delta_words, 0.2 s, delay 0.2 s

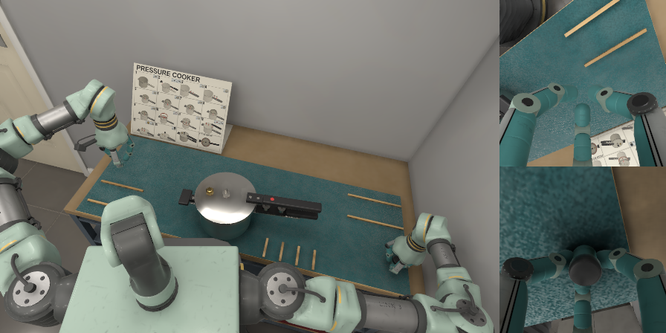R 547 948 407, 0 100 0, 44 0 -90, 18, tips 0 -18 146, 17 13 146, -9 5 142. L -355 749 638, 0 100 0, -96 0 27, 13, tips 0 15 147, 12 -7 146, -13 -8 147. Base. Camera 976, 5 76 64, 100 -7 0

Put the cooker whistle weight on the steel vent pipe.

R left 4 up 16 away 1 close 18t500518491i481482487m511494493 L right 0 open 1t500500500i500500500m500500500 B500500500
